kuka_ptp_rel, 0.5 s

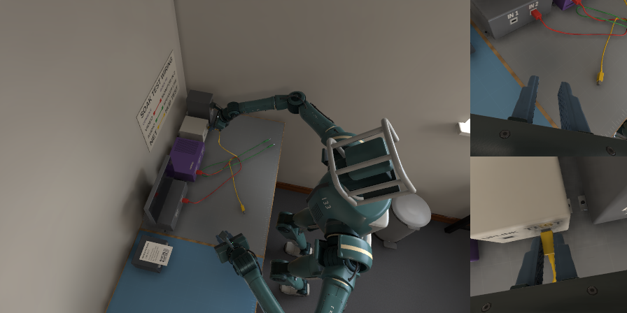R joints 87 50 -103 64 -95 42 18, 665 -407 51, 56 0 -83, 1 -100 0, 14. L joints 123 75 -122 124 -80 39 -4, 455 204 192, 48 -55 -68, -76 -65 0, 26. Torso joints 358. Base. Camera 373 540 1271, 9 -54 -84, -98 -21 4

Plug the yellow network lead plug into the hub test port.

R: PTP_REL {A1 -0.06, A2 -0.42, A3 0.18, A4 -0.80, A5 0.34, A6 0.28, A7 -0.53}
R: GRIP(0.0)
L: PTP_REL {A1 0.04, A2 0.10, A3 0.01, A4 0.07, A5 -0.01, A6 0.04, A7 -0.01}
SET_base({forward -0.3, left 0.0, turn_left -0.03})
